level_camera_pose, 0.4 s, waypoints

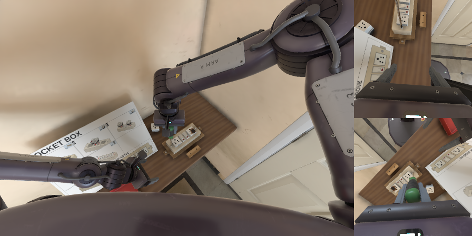R -27 571 311, 0 100 0, -100 0 -1, 29. L -118 683 176, 39 87 30, 61 0 -79, 88. Base. Head 4 57. Camera 775, 0 84 55, 100 0 0
R493643328500600500400500499029 L470671294539587530561500421088 B500500500 E500500

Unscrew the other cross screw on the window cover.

R493643328500600500443500418000
